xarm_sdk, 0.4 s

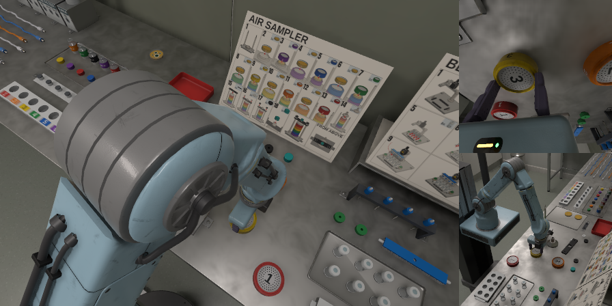R 507 -69 36, 0 0 -100, 100 1 0, 62. Base. Camera 285 -125 664, 45 26 -86, 55 -83 4
arm.set_servo_cartesian([507.3, -68.9, 36.3, 179.8, -0.1, 90.4])
arm.set_gripper_position(734)
base.move(0.0, 0.0, 0.0)

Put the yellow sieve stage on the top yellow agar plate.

arm.set_servo_cartesian([507.1, -69.0, 97.8, 179.8, 0.0, 90.4])
arm.set_gripper_position(666)
base.move(0.0, 0.2, 0.0)
